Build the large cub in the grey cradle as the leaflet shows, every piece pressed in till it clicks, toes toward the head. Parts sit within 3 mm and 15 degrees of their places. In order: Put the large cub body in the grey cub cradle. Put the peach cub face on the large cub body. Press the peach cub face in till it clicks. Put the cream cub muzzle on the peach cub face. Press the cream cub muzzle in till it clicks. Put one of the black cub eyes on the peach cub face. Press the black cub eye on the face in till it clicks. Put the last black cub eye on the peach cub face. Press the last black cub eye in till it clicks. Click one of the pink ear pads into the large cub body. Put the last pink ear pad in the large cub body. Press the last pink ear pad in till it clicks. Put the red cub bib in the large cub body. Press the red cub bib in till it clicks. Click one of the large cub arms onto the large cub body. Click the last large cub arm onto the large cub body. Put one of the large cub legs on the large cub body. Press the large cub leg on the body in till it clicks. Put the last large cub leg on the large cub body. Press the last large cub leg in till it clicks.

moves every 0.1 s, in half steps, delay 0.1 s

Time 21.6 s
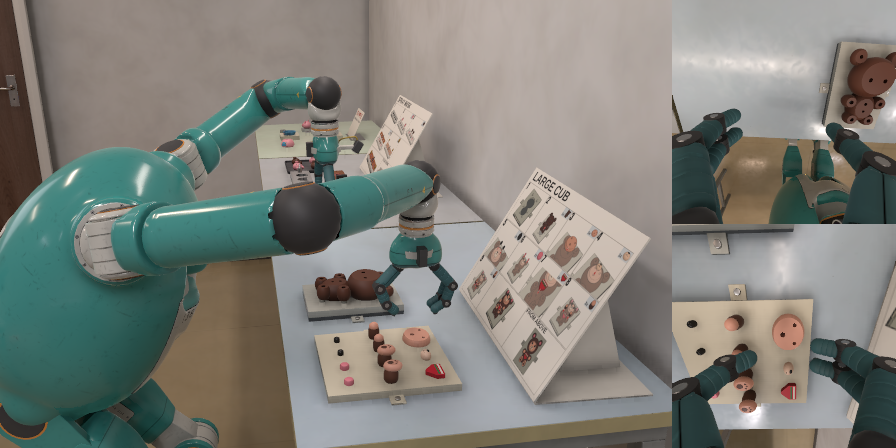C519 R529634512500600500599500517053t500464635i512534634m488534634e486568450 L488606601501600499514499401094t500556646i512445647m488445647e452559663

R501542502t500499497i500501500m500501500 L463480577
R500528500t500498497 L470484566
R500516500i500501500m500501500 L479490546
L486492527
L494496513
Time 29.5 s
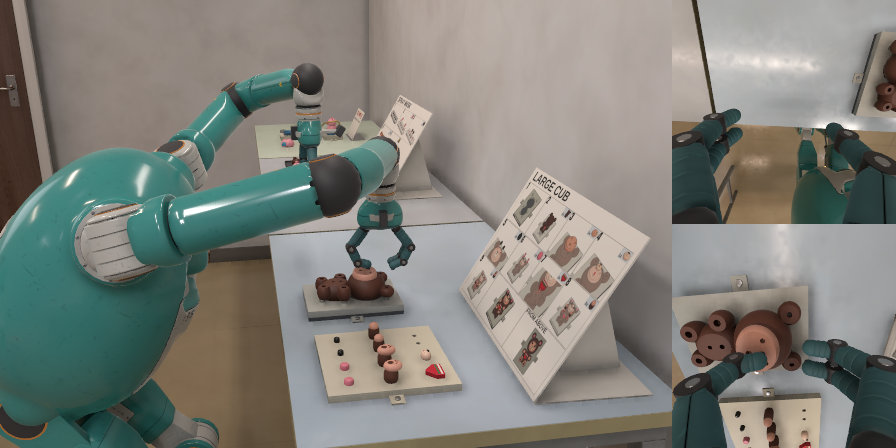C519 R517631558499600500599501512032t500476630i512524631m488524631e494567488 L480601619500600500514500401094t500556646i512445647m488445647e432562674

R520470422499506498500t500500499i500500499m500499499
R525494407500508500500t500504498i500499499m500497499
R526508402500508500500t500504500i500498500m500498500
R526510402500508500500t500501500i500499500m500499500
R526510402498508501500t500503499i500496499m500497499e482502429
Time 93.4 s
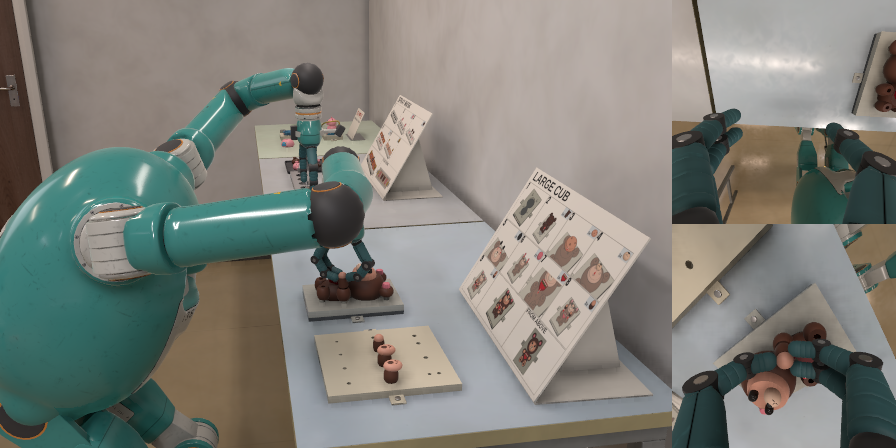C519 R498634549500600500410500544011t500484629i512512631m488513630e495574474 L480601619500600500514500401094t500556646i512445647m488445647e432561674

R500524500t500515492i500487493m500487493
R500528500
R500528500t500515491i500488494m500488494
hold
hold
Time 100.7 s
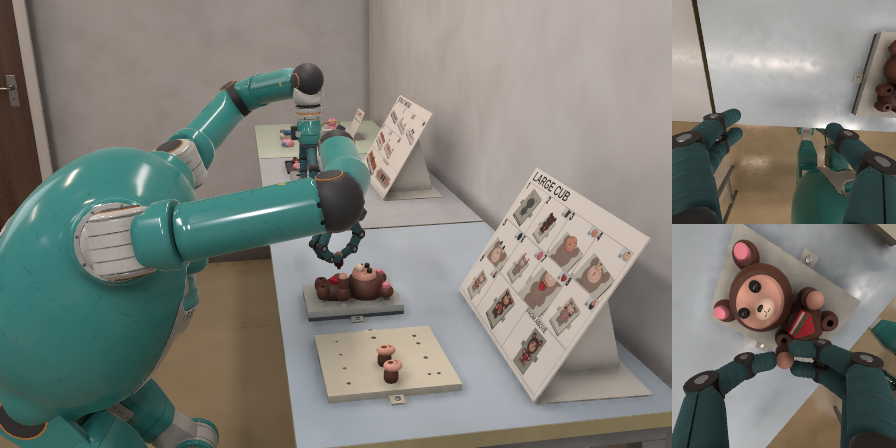C519 R496629565500600500423500436011t500485629i512513631m488513631e495574490 L480601619500600500514500401094t500556646i512445647m488445647e432561674

hold
hold
R499510498
R501518497
R501518497
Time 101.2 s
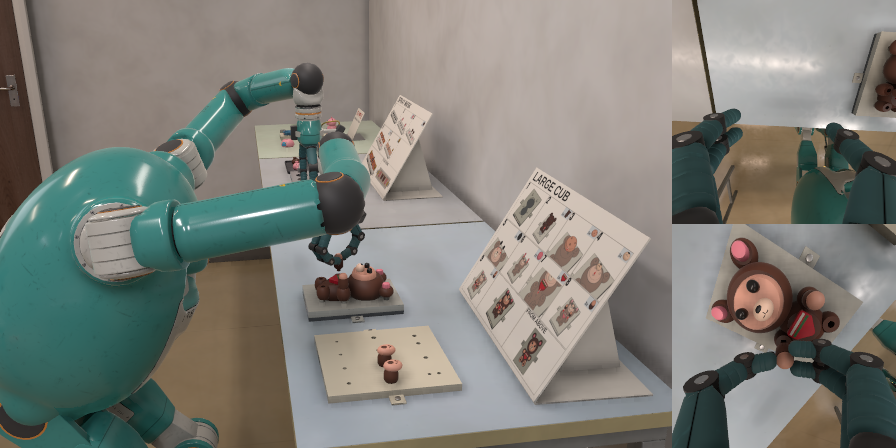C519 R496631564500600500423500436011t500485629i512513631m488513631e495575489 L480601619500600500514500401094t500556646i512445647m488445647e432561674

R500512500
R500510500
R501510502
R500508500
hold
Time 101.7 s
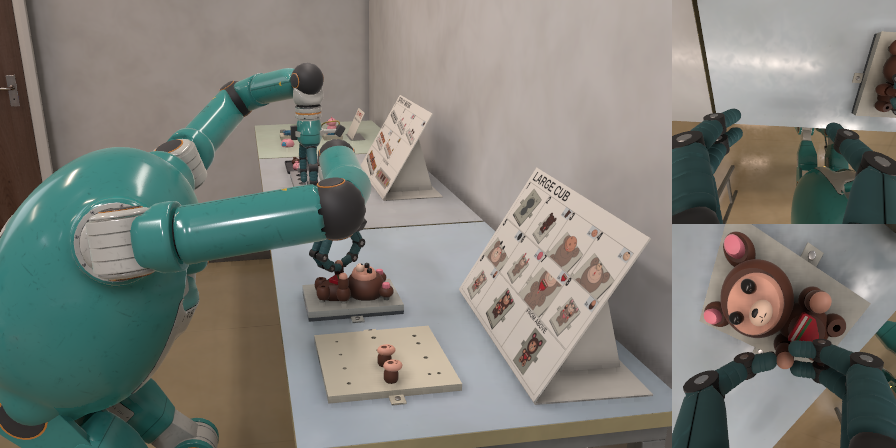C519 R496634564500600500423500436011t500485629i512513631m488513631e496577489 L480601619500600500514500401094t500556646i512445647m488445647e432561674

R500500500
hold
R500502500m500496498
R500508500t500506497i500495497m500494496
R500516500t500509495i500492496m500491495
R500524500t500512493i500490495m500489494
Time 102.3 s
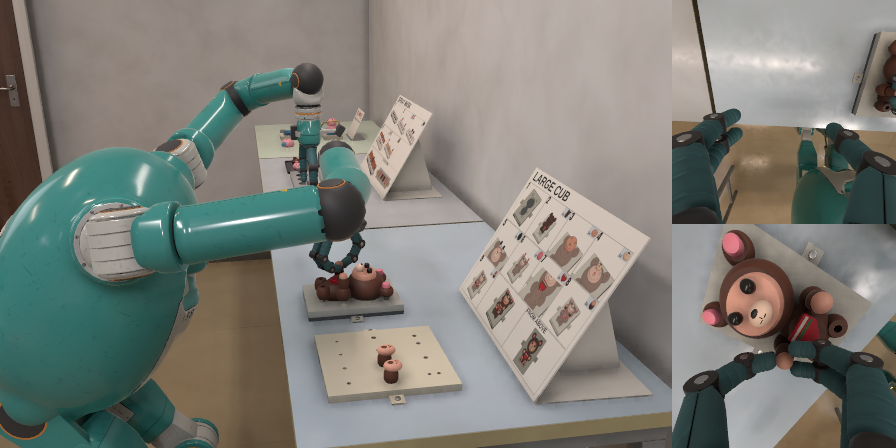C519 R496635565500600500423500436011t500485629i512512630m488513630e496578489 L480601619500600500514500401094t500556646i512445647m488445647e432561674

R500530500t500513493i500489495m500488494
Rt500515491i500488494m500487494
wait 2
R502516499
R502508499t500512494i500491496m500490496
R502504499t500504498i500497499m500496499
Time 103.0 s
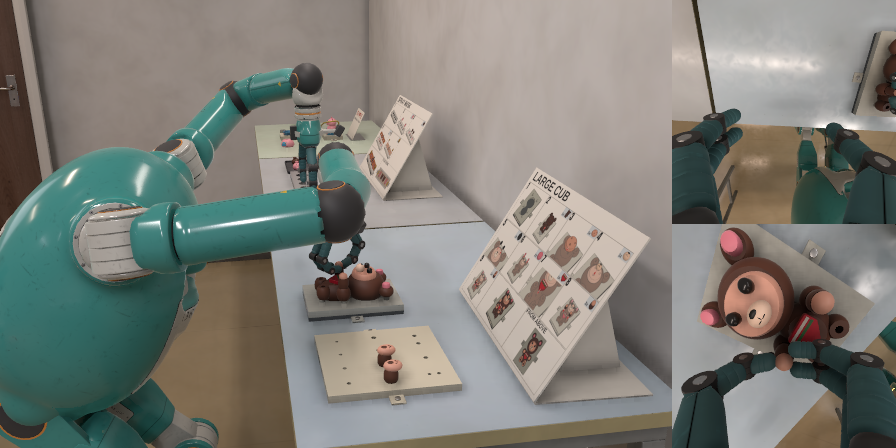C519 R496635565500600501423501436011t500484628i512512629m488513629e496578489 L480601619500600500514500401094t500556646i512445647m488445647e432561674

R500500500t500499500i500501500m500501500
R500496500t500497500i500502500m500502500
R500492500t500500499i500500499m500500499
R500476500t500499500i500501500m500501500
R501460494t500493501i500509501m500508501e497474495
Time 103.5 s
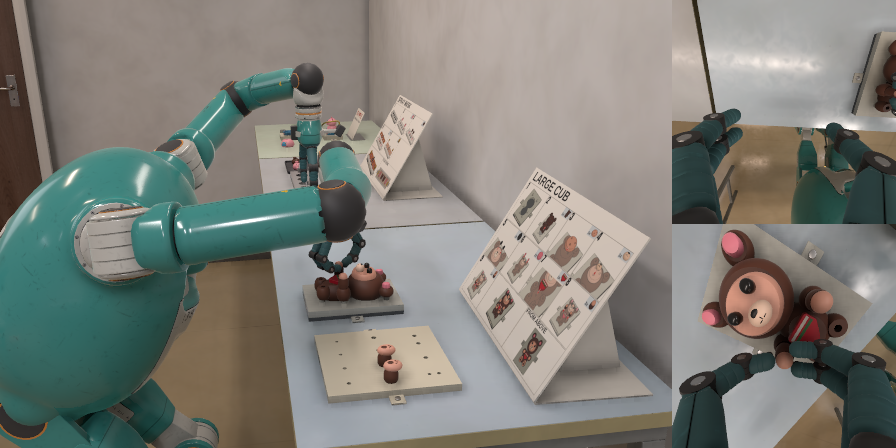C519 R496634565500600500423500436014t500483629i512513629m488514629e496578489 L480601619500600500514500401094t500556646i512445647m488445647e432561674

R508456471t500490501i500513501m500512501e497470472
R516462446500502500500t500491501e498476447
R522480421500504500500
R525500407500504500500
R526506402500504500500i500501501
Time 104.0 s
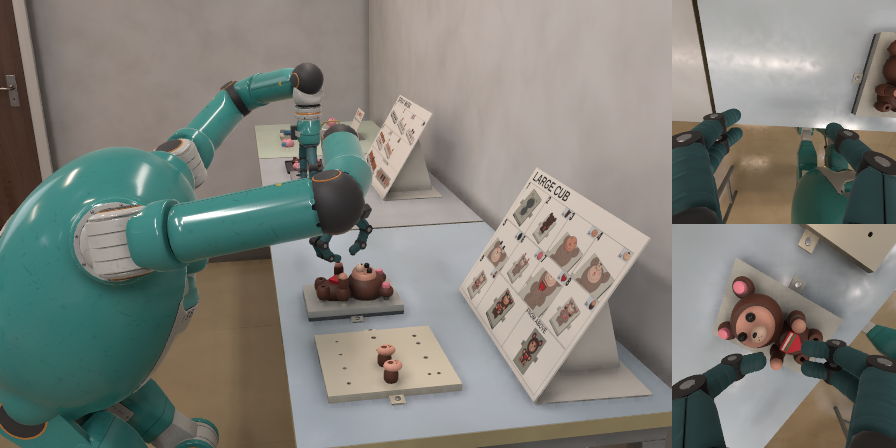C519 R499625554501600500422501437035t500473629i512525630m488525630e495572479 L480601619500600500514500401094t500556646i512445647m488445647e432561674

R526506402498504501500
R526508402498506501500e478504410
R527510403m500501501e470500413
R526508402500504500500e465500416
R526508402500506500500
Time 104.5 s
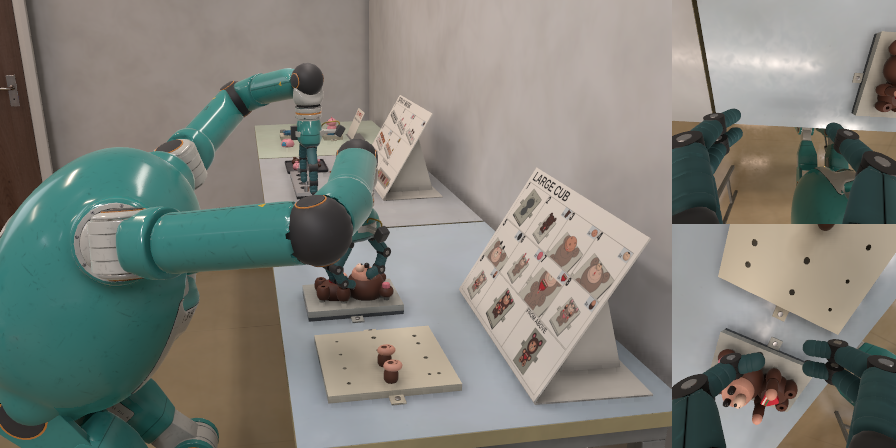C519 R506627527500600500420500440037t500472630i512526631m488526630e489574454 L480601619500600500514500401094t500556646i512445647m488445647e432561674

R526508402
R527508403498504501500
R525510412498504501500
R523518423497504499500
R516530446e473502467
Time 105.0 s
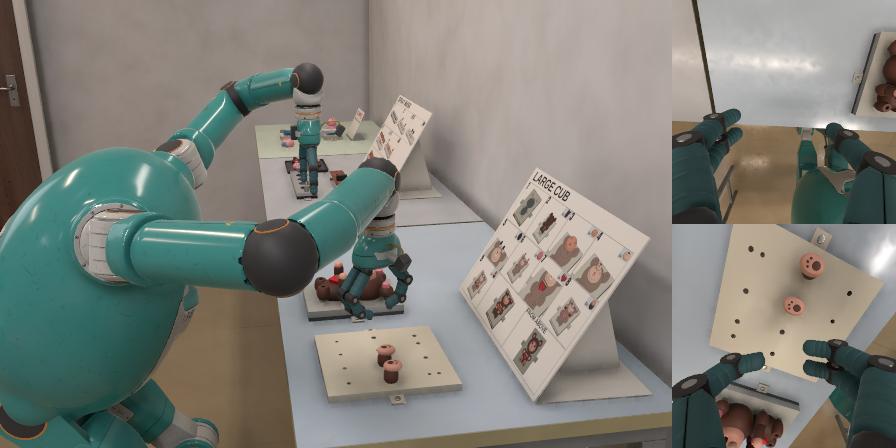C519 R513630499500600500417500444037t500472630i512526631m488527631e476576432 L480601619500600500514500401094t500556646i512445647m488445647e432561674

R509540469500502500500
R504536488
R501526497
R500516500
hold
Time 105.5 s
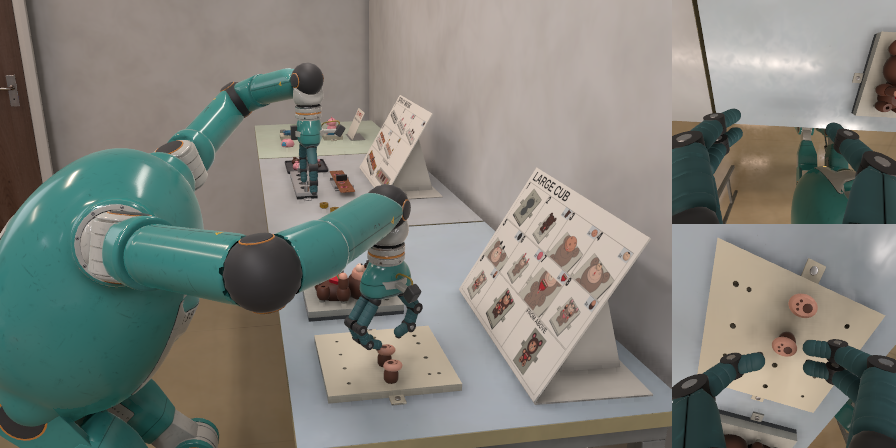C519 R515638493500600500417500445037t500473630i512526631m488527631e474578430 L480601619500600500514500401094t500556646i512445647m488445647e432562674

hold
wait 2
R498508501500502500500
R498514501
R498518501500502500500
R500518500t500504500i500495500m500495500
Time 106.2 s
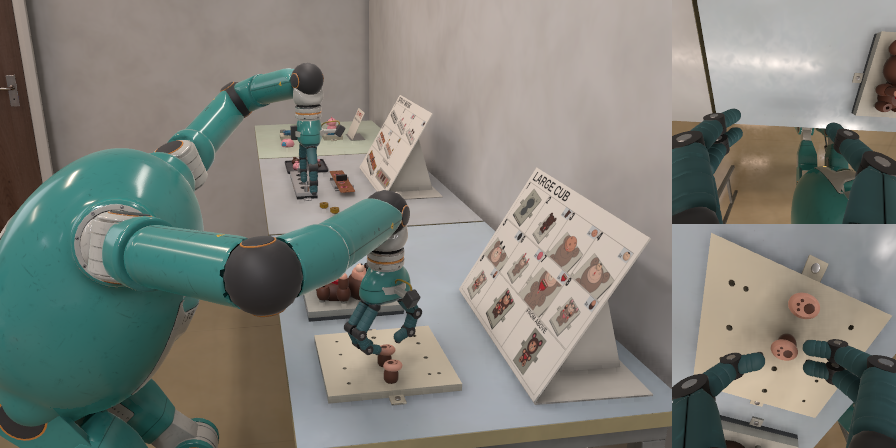C519 R515640493500600500416500445037t500473630i512526631m488527631e475579430 L480601619500600500514500401094t500556646i512445647m488445647e432562674

R500512500t500511500i500489500m500488500
R500506500t500502499i500498499m500498499
Rt500501500i500497500m500497500
Rt500496500m500499500
Rt500500499i500496499m500496499
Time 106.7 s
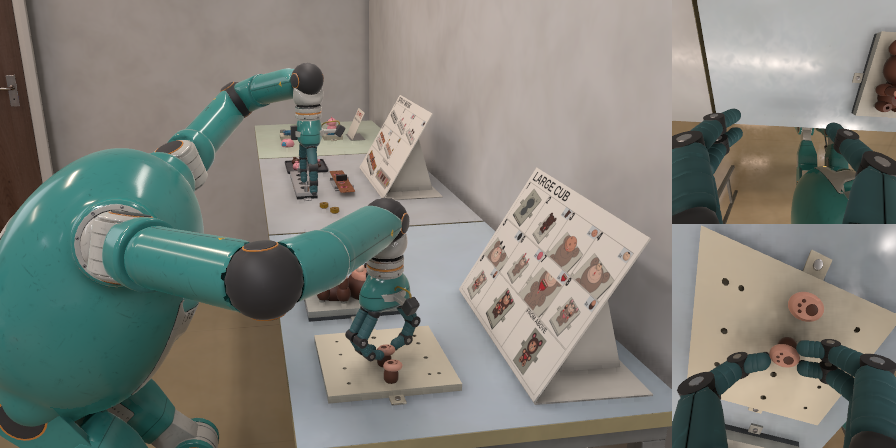C519 R515643493500600500416500446026t500477629i512520631m488521631e475580430 L480601619500600500514500401094t500556646i512445647m488445647e432561674

Rt500502499i500496499m500495499
Rt500506500i500496500m500496500
hold
Rt500501500i500499500m500501500
Rt500501499i500497498m500498499
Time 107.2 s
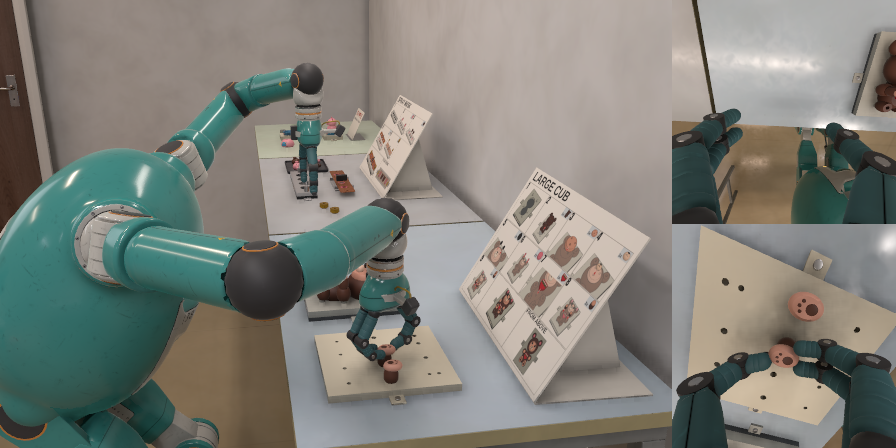C519 R515643493500600500416500446020t500480630i512517631m488516631e475580430 L480601619500600500514500401094t500556646i512445647m488445647e432561674

R500496500m500498498
R500484500t500503498i500496498m500496498
R500468500t500504499m500497499
R500454500
R495440510
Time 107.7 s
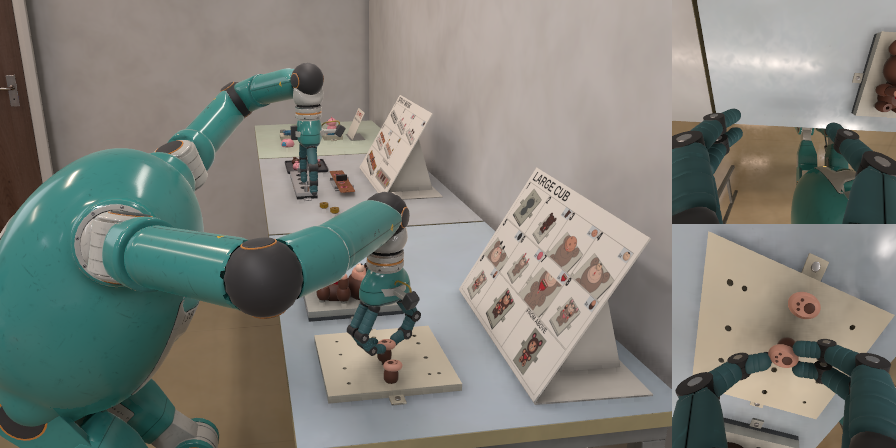C519 R515639493500600500416500446020t500479629i512517630m488515630e475579430 L480601619500600500514500401094t500556646i512445647m488445647e432562674

R487428529
R475438555e522474531
R464462579e532480544
R458484592e539488556
R456492596e542494564
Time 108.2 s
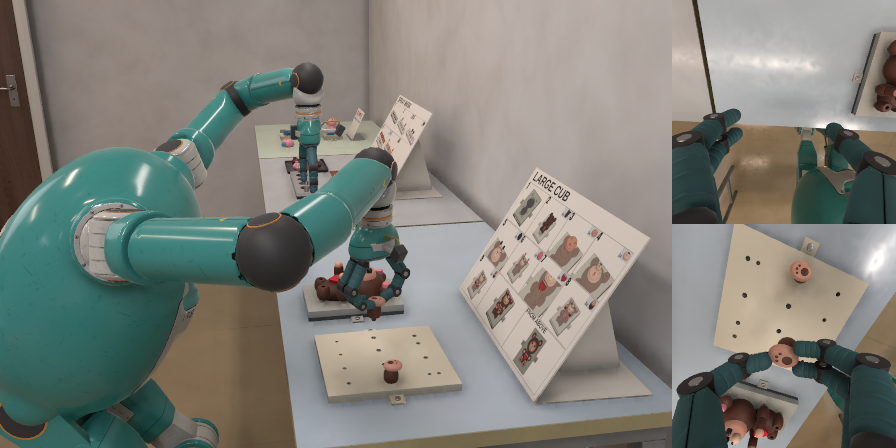C519 R510624504501600500416501446019t500480630i512517630m488515630e479573436 L480601619500600500514500401094t500556646i512445647m488445647e432561674

R456490596e540488572
R456490596
R456490596
R456490596501502502500
R456492593
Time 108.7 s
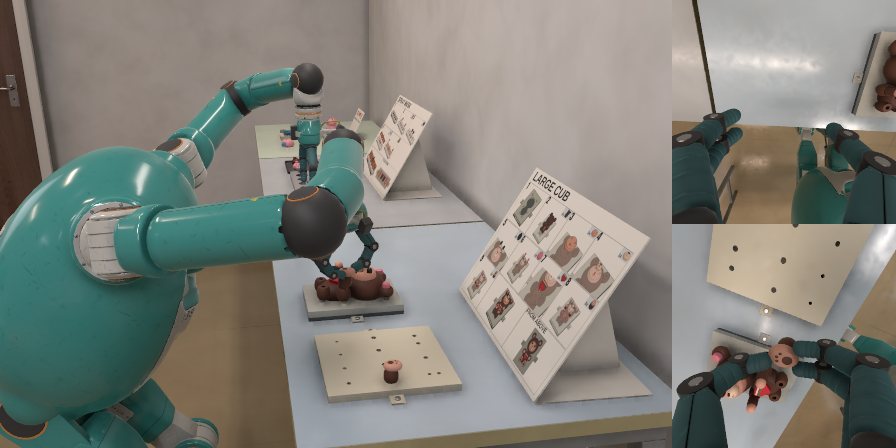C519 R498621530500600500416500446019t500480630i512517630m488515630e489570456 L480601619500600500514500401094t500556646i512445647m488445647e432561674

R459496589e516486584
R467508572
R479526546
R490536522
R497536507
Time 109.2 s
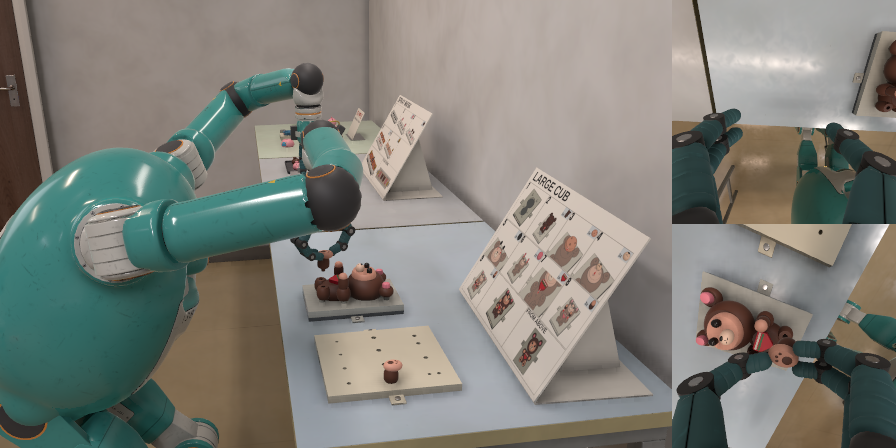C519 R489623551500600500415500447019t500480630i512517630m488515630e494569476 L480601620500600500514500401094t500556646i512445647m488445647e432561674

R499524503
hold
R500502500
hold
hold
hold
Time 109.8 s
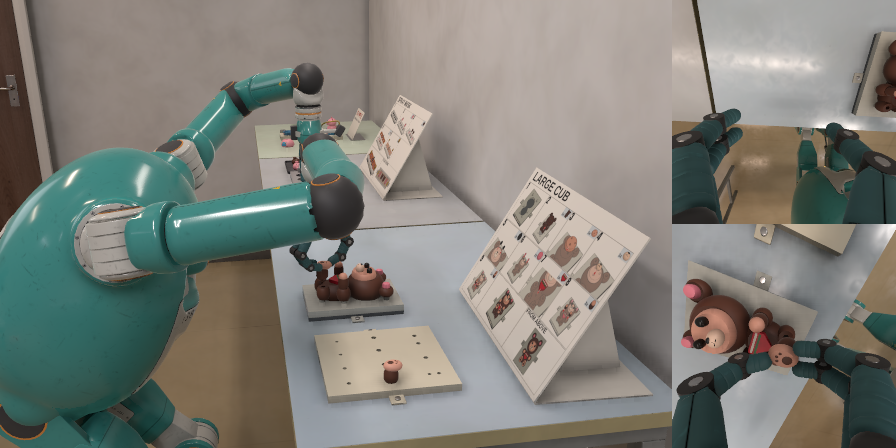C519 R488628552500600500415500447019t500480630i512517630m488515630e495572477 L480601619500600500514500401094t500556646i512445647m488445647e432561674

R504510500t500504497i500497499m500499500
R506516499
R504516500
R500512500
R497510499
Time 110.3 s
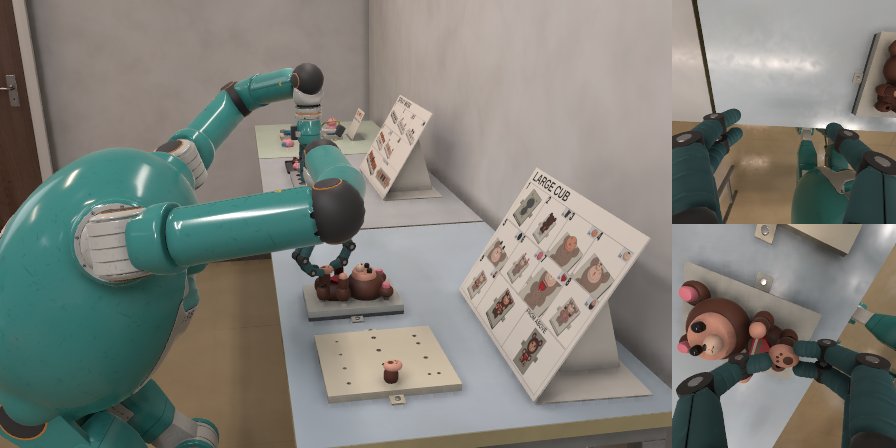C519 R489631551500600500415500447019t500480628i512517631m488516631e495574477 L480601619500600500514500401094t500556646i512445647m488445647e432561674

R497510499
R499510498
Rt500502500
hold
hold
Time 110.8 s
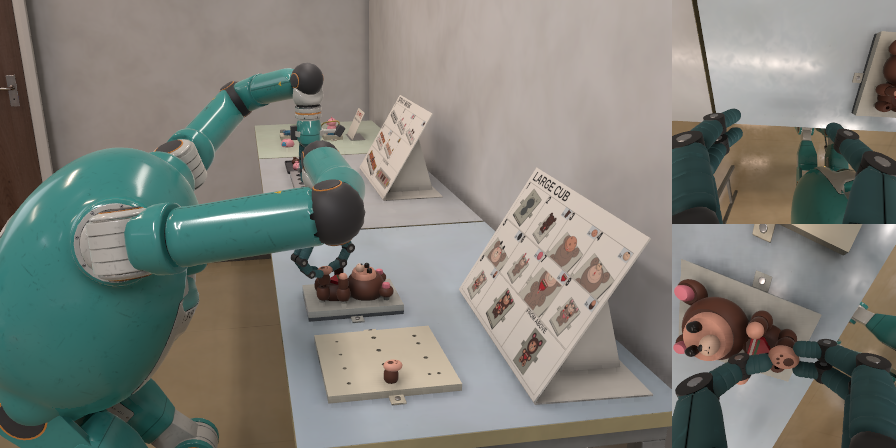C519 R488632551500600500415500447019t500480627i512517630m488516630e495575477 L480601619500600500514500401094t500556646i512445647m488445647e432561674

R500498500
R500490500
R500486500
R500484500
R500488500
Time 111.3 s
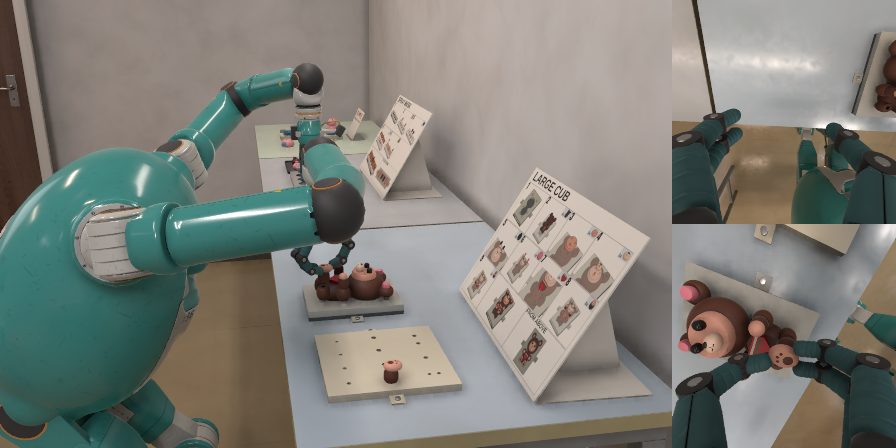C519 R488629551500600500415500447019t500480628i512517630m488516631e495574477 L480601619500600500514500401094t500556646i512445647m488445647e432561674

hold
hold
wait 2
R498508501
R498516501
R498514501
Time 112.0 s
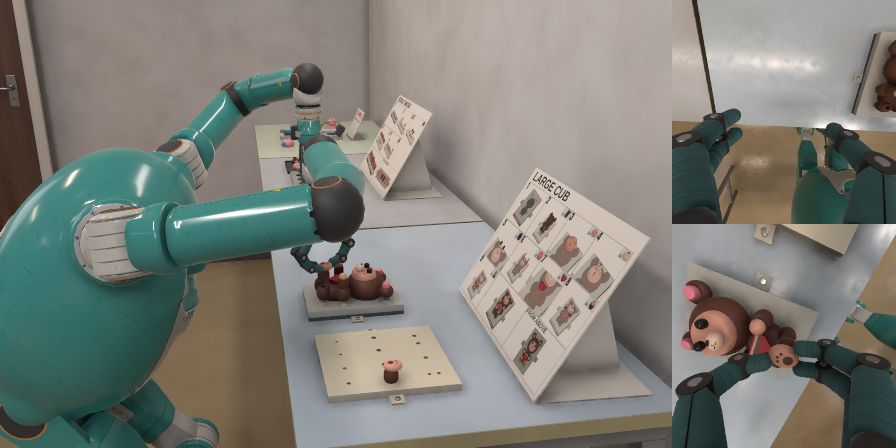C519 R488630552500600500415500447019t500480628i512517630m488516631e495573477 L480601619500600500514500401094t500556646i512445647m488445647e432561674

R500508500
hold
R501502502
hold
R498502501
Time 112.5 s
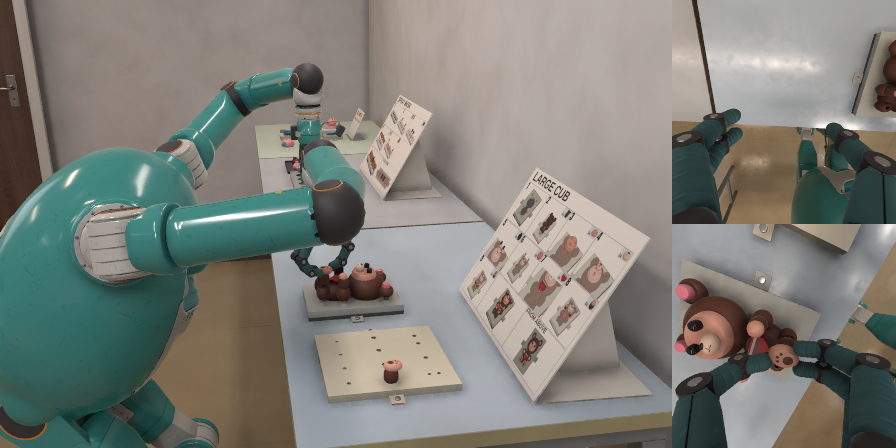C519 R488631552500600500415500447019t500480629i512517630m488516631e495575477 L480601619500600500514500401094t500556646i512445647m488445647e432561674

R497502499
hold
R499500498t500503500i500496499m500497499
R501500497
hold
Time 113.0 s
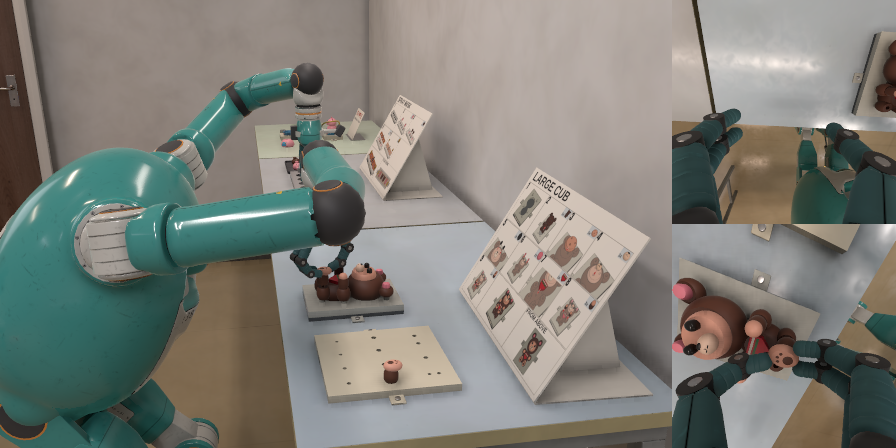C519 R488631552500600500415500447019t500480629i512517631m488515630e495575477 L480601619500600500514500401094t500556646i512445647m488445647e432561674

R503500501
Re499492498
R501502502
R498504501
R497508499
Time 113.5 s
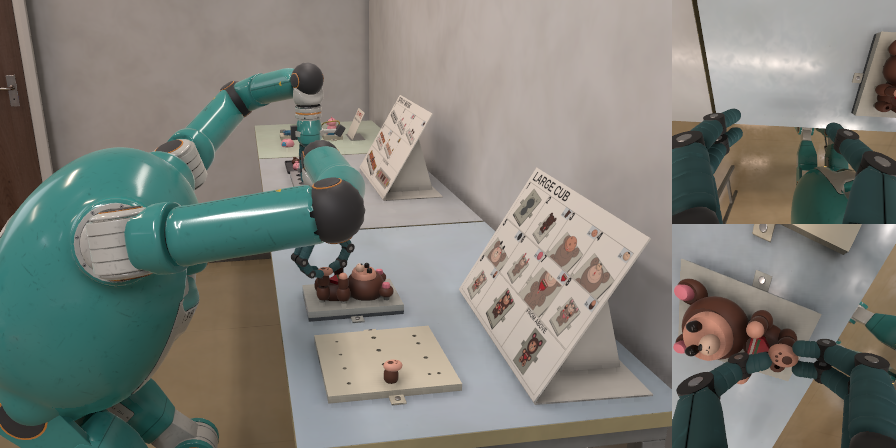C519 R488632552500600500415500447019t500480630i512516631m488515630e495574477 L480601619500600500514500401094t500556646i512445647m488445647e432561674

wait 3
R500502500t500502499i500498499m500499500
Rt500501500i500499500m500499500
Rt500498500i500502500m500502500
R500496500t500497500i500503500m500503500
R500484500t500496500i500504500m500504500
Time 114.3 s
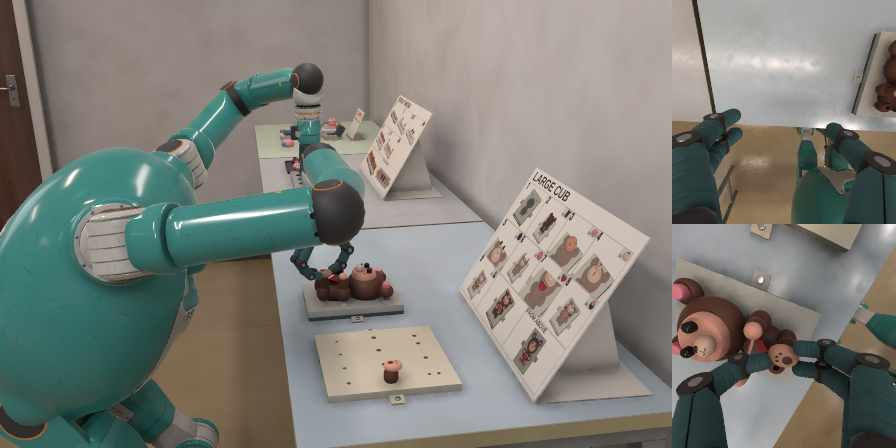C519 R488633552500600500415500447020t500479630i512517631m488516631e495574477 L480601619500600500514500401094t500556646i512445647m488445647e432561674

R496472498t500492500i500509500m500510500
R485478488t500495500
R473490479
R472502477
R478508483t500501500
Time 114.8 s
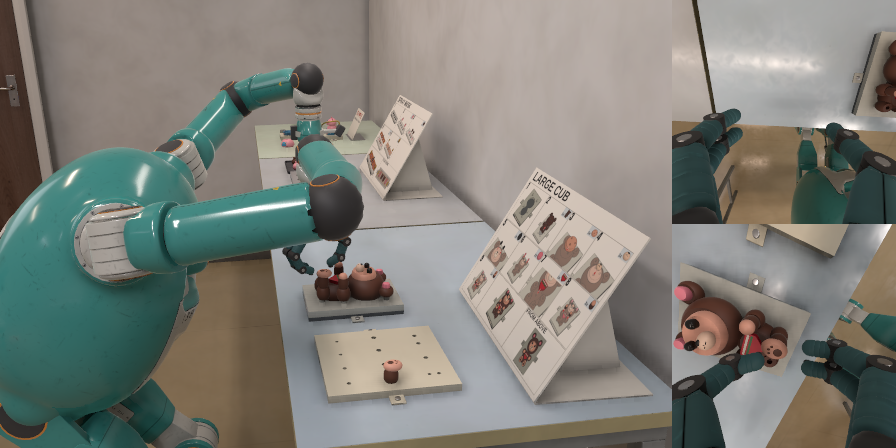C519 R485628549500600500415500447037t500472630i512526631m488525631e494572475 L480601619500600500514500401094t500556646i512445647m488445647e432561674

R491514494
R503520501
R505524504
R503528501t500498502
R499526498
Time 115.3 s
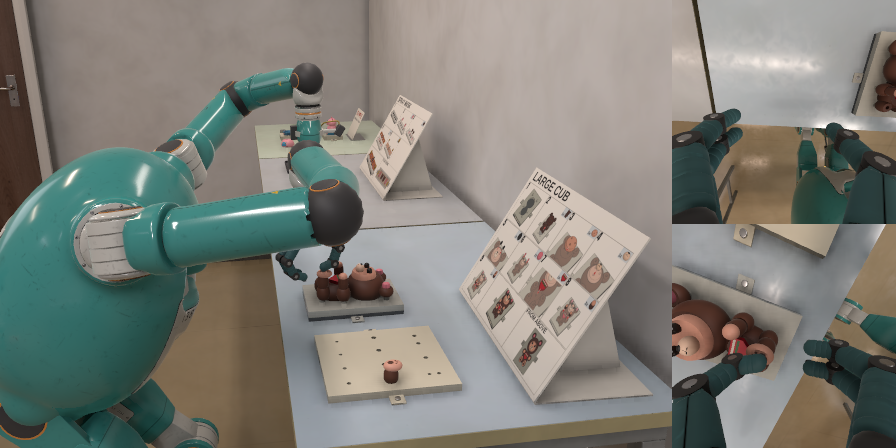C519 R483631548501600501415501447034t500475626i512527631m488526631e495574473 L480601619500600500514500401094t500556646i512445647m488445647e432561674

hold
Rt500495507
Rt500494508
R498518497t500493509
R500498496
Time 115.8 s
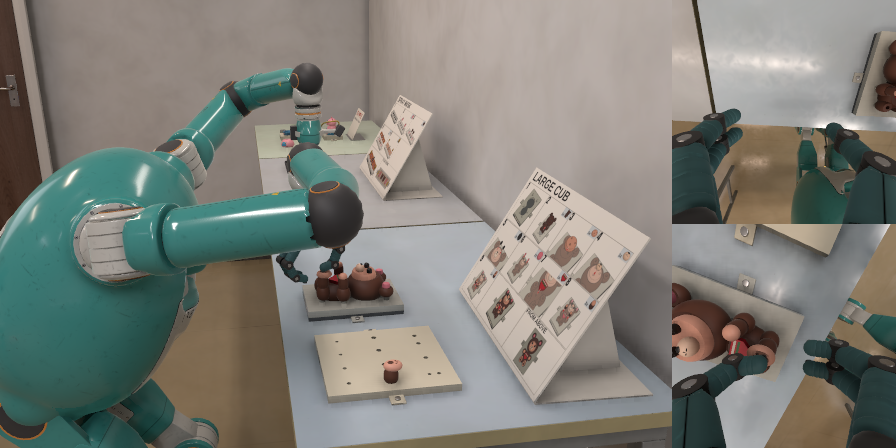C519 R483631548502600502415503447034t500475625i512527631m488526631e495574473 L480601619500600500514500401094t500556646i512445647m488445647e432561674

R503478489496502505500t500492509
R516470469498512504500t500493507e490478469
R529468444498520501500t500499501e484478444
R539482422500526500500t500503497e477488420
R546498411500530500500t500504496
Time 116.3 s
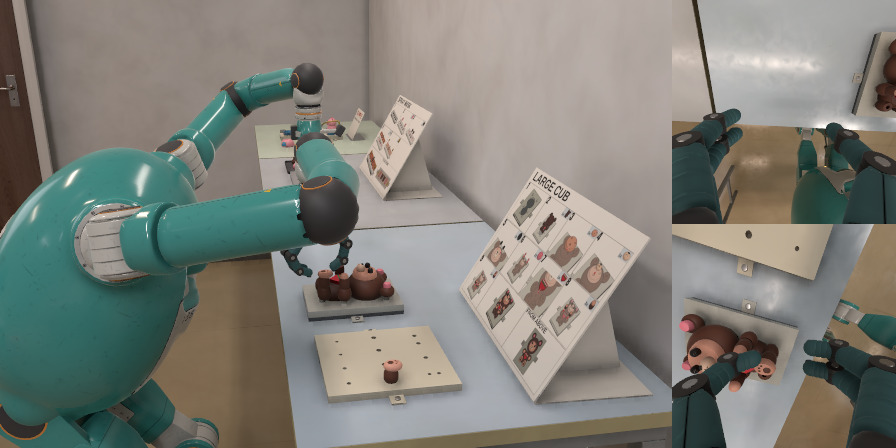C519 R487625539501600500410501456041t500468634i512527631m488526631e493570466 L480601619500600500514500401094t500556646i512445647m488445647e432561674

R547508405498532501500t500503497
R547508405498534501500t500502498
R546508406500534500500
R548508407500532500500
R548508407500532500500e453498435
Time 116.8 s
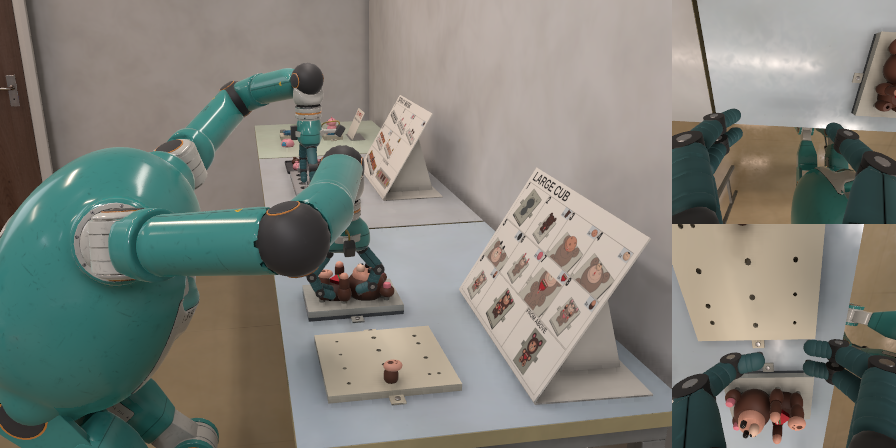C519 R500627513500600500401500485037t500472630i512527631m488526631e483572442 L480601619500600500514500401094t500556646i512445647m488445647e432561674

R548508407500532500500
R547506405499532498500
R545508409497532499500
R541510418498528501500
R535514431500524500500
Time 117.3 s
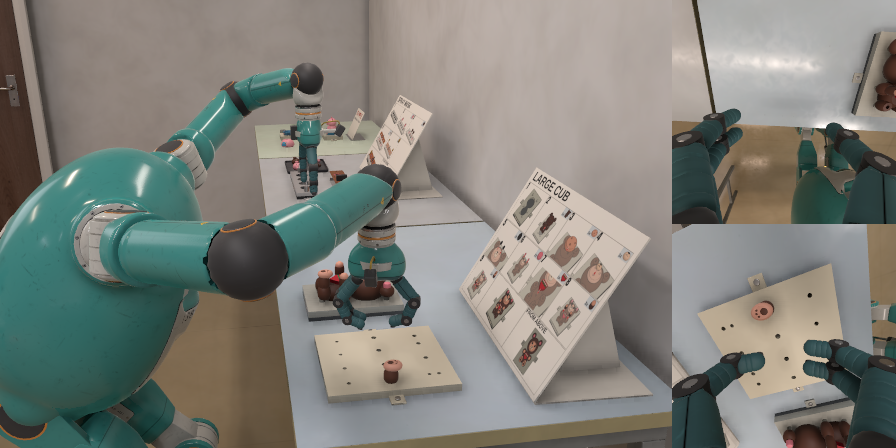C519 R513629488500600500401500515037t500472630i512527631m488526631e471573427 L480601619500600500514500401094t500556646i512445647m488445647e432561674

R523528453499516498500
R514540473499510498500
R507538489e498506497
R502530496
R498516501
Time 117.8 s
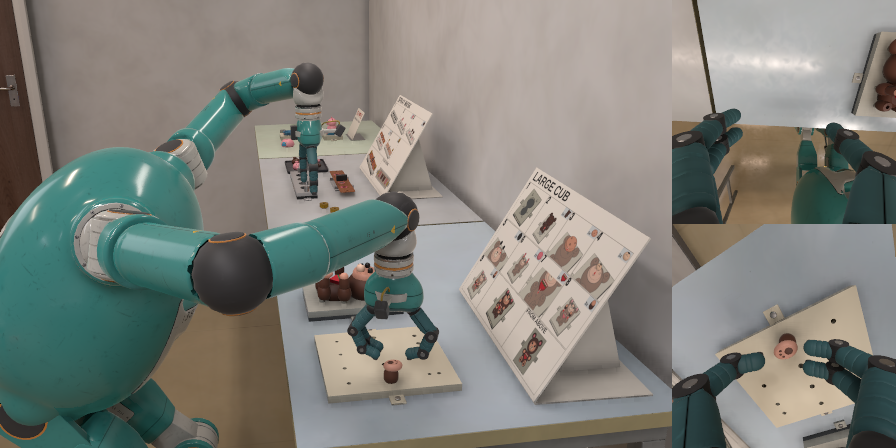C519 R517637479500600500404500526037t500472630i512527631m488526631e467575423 L480601619500600500514500401094t500556646i512445647m488445647e432561674

R498508501
hold
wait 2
R500508500
R500516500
R498518501
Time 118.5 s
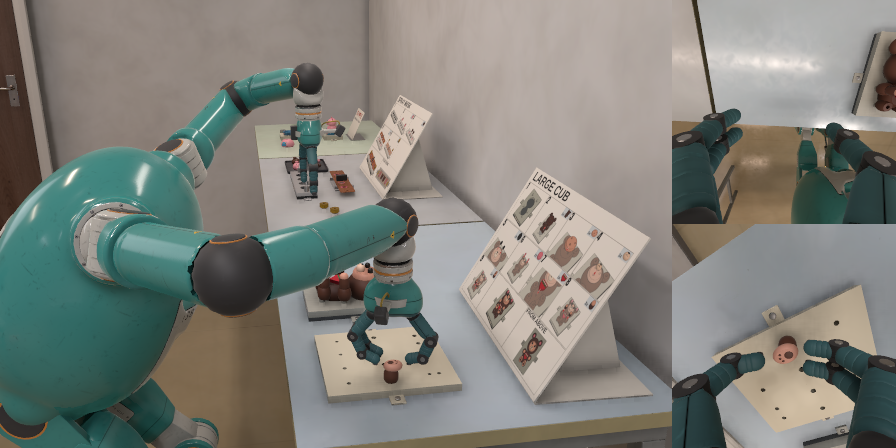C519 R517639479500600500403500526037t500472630i512527631m488526631e467576423 L480601619500600500514500401094t500556646i512445647m488445647e432561674

R500516500t500504500i500495500m500496500
R500512500t500511500i500488500m500489500
R500506500t500501499i500498499m500498499
Rt500500499i500497500m500498500
Rt500501500i500495500m500495500
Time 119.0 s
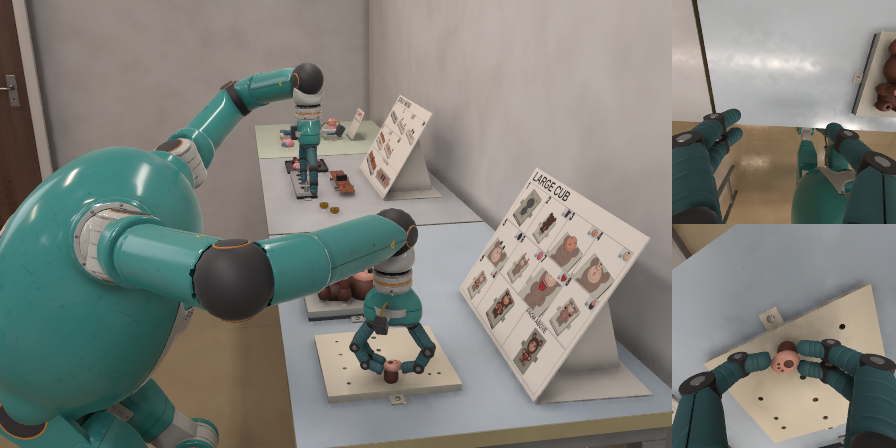C519 R517643479500600500403500526024t500479630i512520631m488520631e467577423 L480601619500600500514500401094t500556646i512445647m488445647e432561674

Rt500502500i500495500m500495500
Rt500504500i500495500m500495500
Rt500500499i500499499m500499499
Rt500502499i500499499m500498499
R500498500i500499499
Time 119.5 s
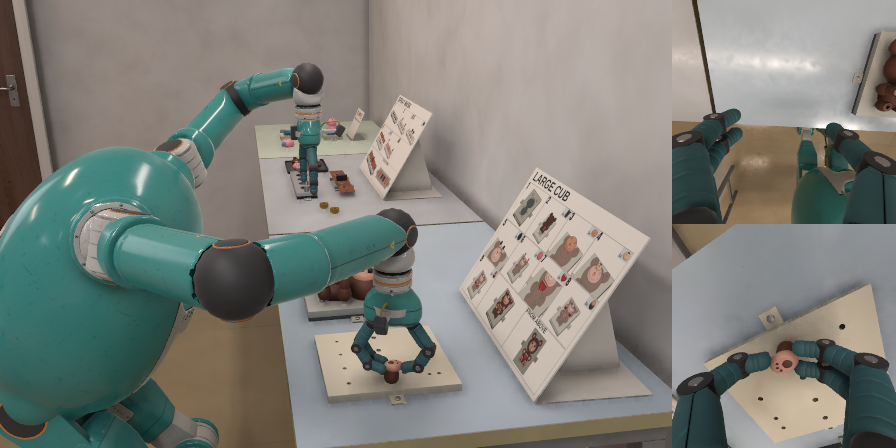C519 R517643479500600500403500526021t500479630i512516631m488518631e467577423 L480601619500600500514500401094t500556646i512445647m488445647e432561674

R500490500t500503499i500498499m500497499
R500478500t500503499
R500462500t500503499i500498499
R498450504i500498500
R493436519
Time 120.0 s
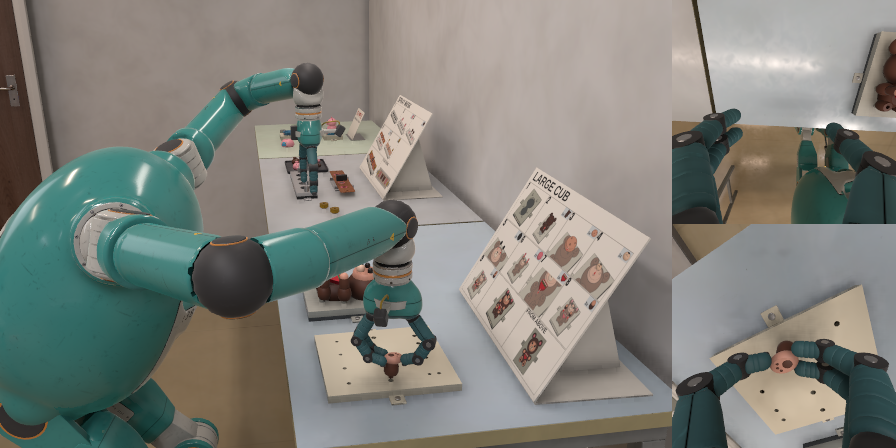C519 R517638479500600500403500526020t500479629i512515630m488517631e467576423 L480601619500600500514500401094t500556646i512445647m488445647e432561674

R485430540i500499500
R475448567e525476529
R467474588
R464490598
R464492598501500502500
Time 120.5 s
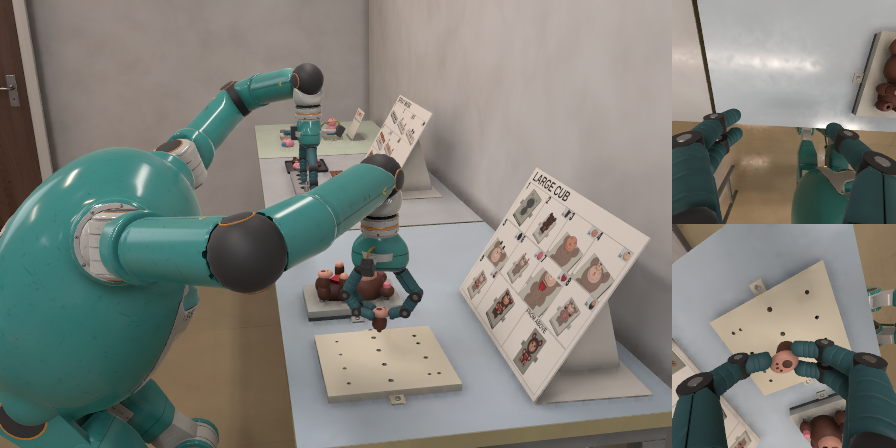C519 R512624492501600500403501526020t500479629i512515630m488517631e472570429 L480601619500600500514500401094t500556646i512445647m488445647e432561674

R464492598
R464492598e545490569
R464494598e541484574
R464492598
R464492598
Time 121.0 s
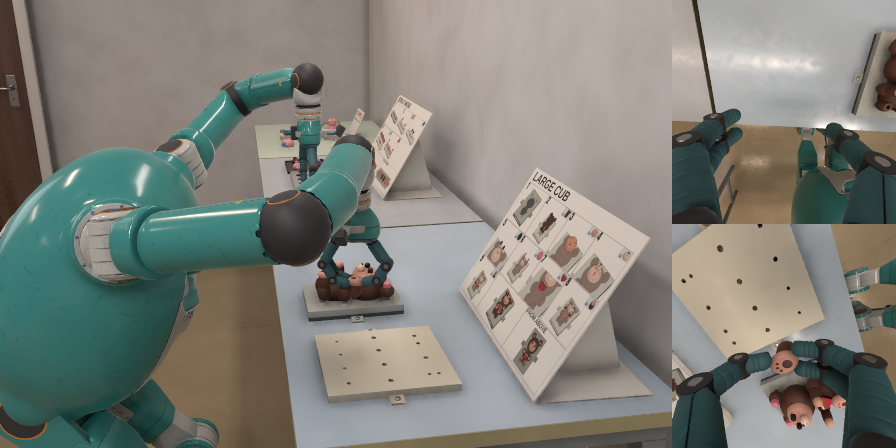C519 R502622519500600500403500526020t500479629i512515630m488517631e484568446 L480601619500600500514500401094t500556646i512445647m488445647e432561674

R464492598
R463492596
R463492596e518486590
R465496592e512486591
R469504583e507492580
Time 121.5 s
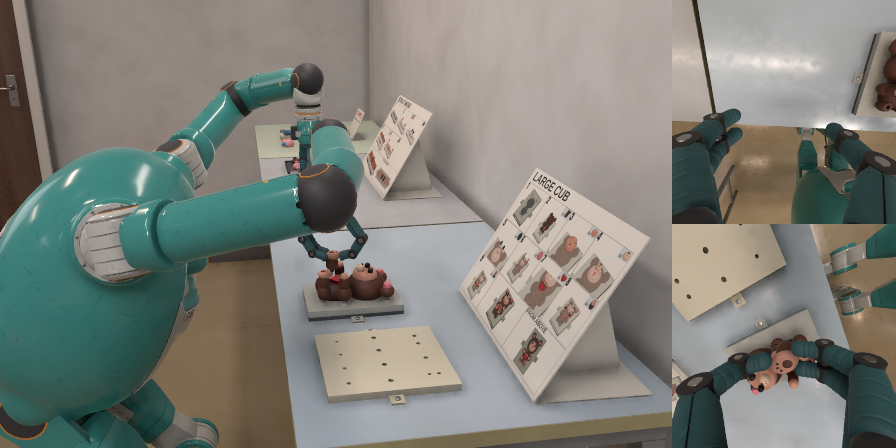C519 R491620548500600500404500526020t500479629i512515630m488517631e493565476 L480601619500600500514500401094t500556646i512445647m488445647e432561674

R479520558
R488534533
R495536515
R499528506
R500516500
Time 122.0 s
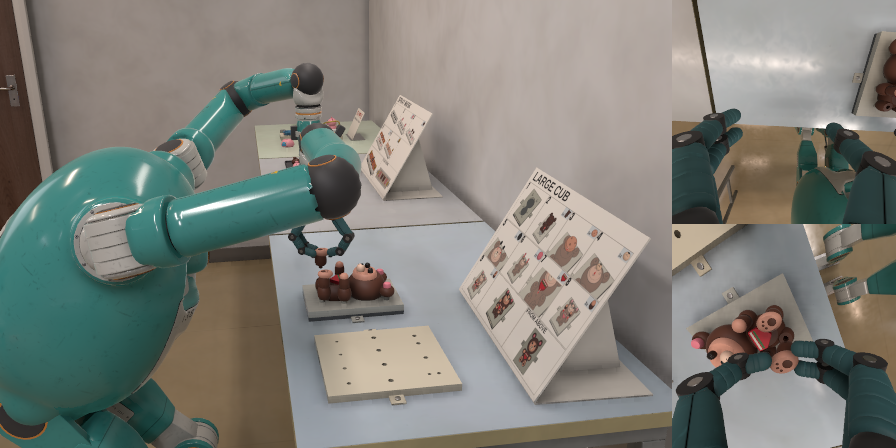C519 R487626559500600500404500526020t500479629i512515630m488517631e494568485 L480601619500600500514500401094t500556646i512445647m488445647e432561674

hold
R502502499
hold
R500500500
hold
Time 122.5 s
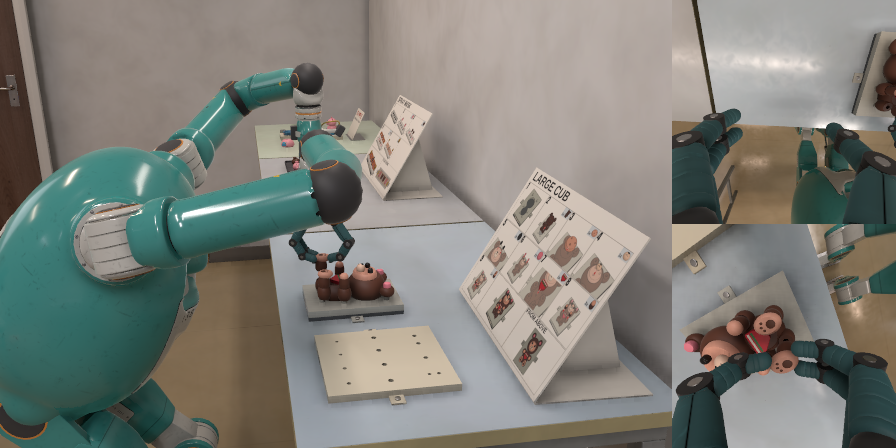C519 R487628559500600500404500526020t500479629i512515630m488517631e494569484 L480601619500600500514500401094t500556646i512445647m488445647e432561674

hold
R501508497
R501516497
R502518499i500498498
R501514502
R498510501
R498508501
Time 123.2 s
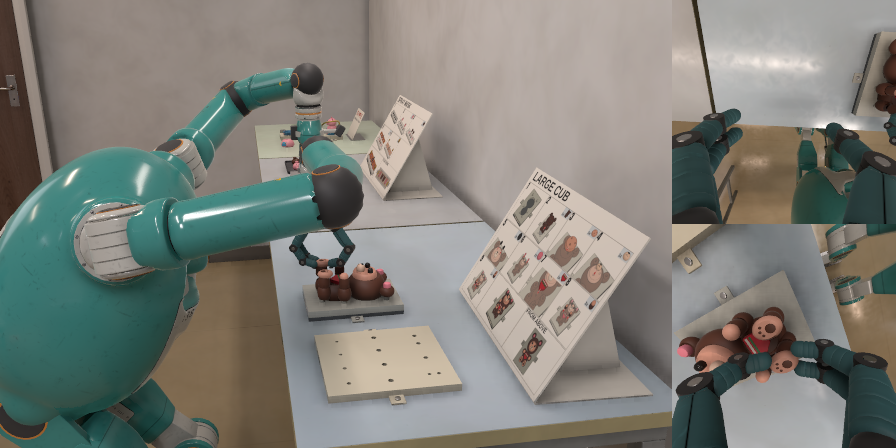C519 R487631559500600500403500526019t500479629i512514630m488517631e495571484 L480601619500600500514500401094t500556646i512445647m488445647e432561674

R500508500
hold
R499506498i500499501
Rt500503500m500497500
R499504498
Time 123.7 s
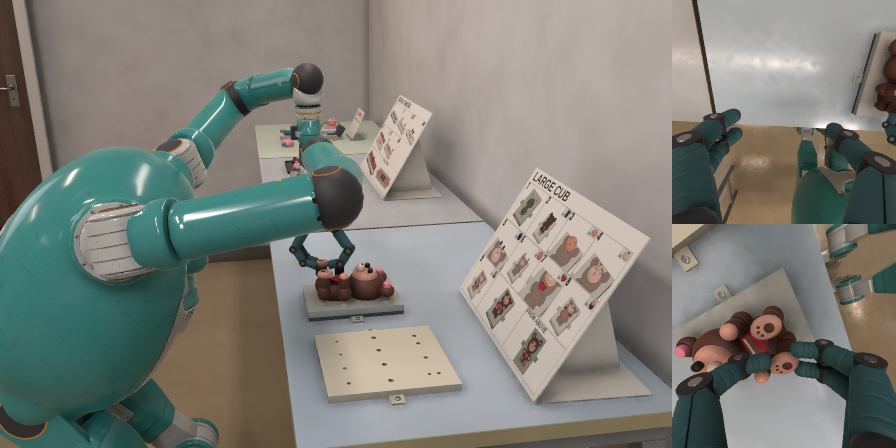C519 R487632559501600500403500526019t500480629i512514629m488517630e495571484 L480601619500600500514500401094t500556646i512445647m488445647e432561674

R499496498i500499500
R499488498
R500484500
R500484500t500502499
R500490500m500497498
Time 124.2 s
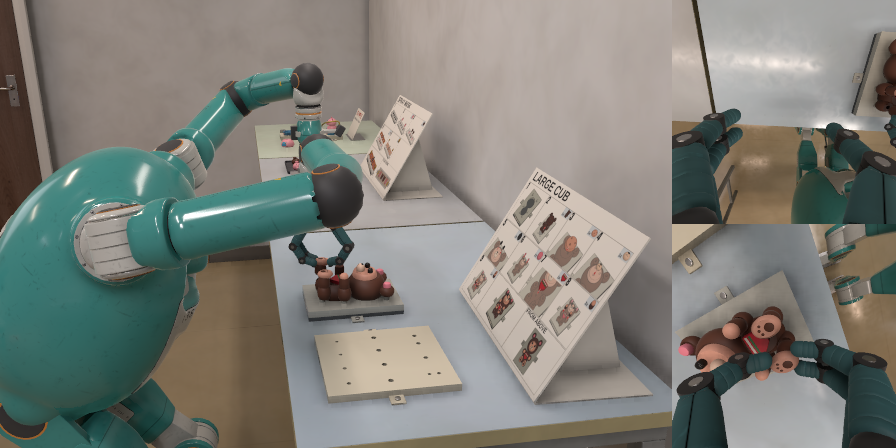C519 R487630559500600500403500526019t500480630i512514630m488517631e495570484 L480601619500600500514500401094t500556646i512445647m488445647e432561674

hold
R500498500
hold
hold
hold
R503508501
